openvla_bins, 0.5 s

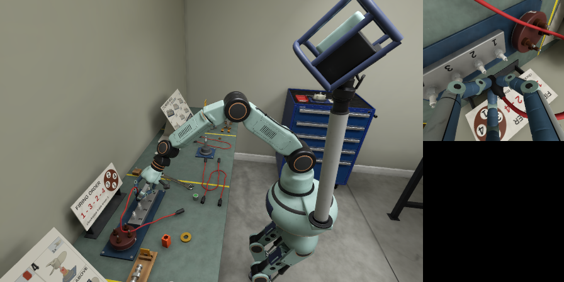R -324 245 1052, -54 83 12, -66 -33 -67, 13, tips 0 -12 144, 14 5 145, -14 6 145. Base. Camera 857, 2 -87 -50

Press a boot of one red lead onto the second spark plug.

126 140 136 130 136 114 1 128 128 128 128 128 128 128 128 128 128 128 128
